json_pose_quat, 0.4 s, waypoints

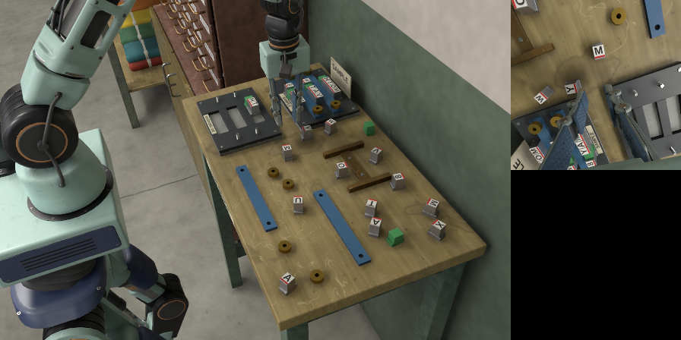R 506 161 936, -1 1 -100, -100 9 1, 30. Base. Camera 182 -706 1622, 19 71 -68, 94 -34 -9
{"arm": {"position": [0.506, 0.161, 0.936], "rotation": [0.001, 0.675, -0.738, -0.006], "gripper": 0.030}, "base": [0.000, 0.000, 0.000]}

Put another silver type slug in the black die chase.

{"arm": {"position": [0.540, 0.069, 0.935], "rotation": [0.000, 0.652, -0.758, -0.005]}}
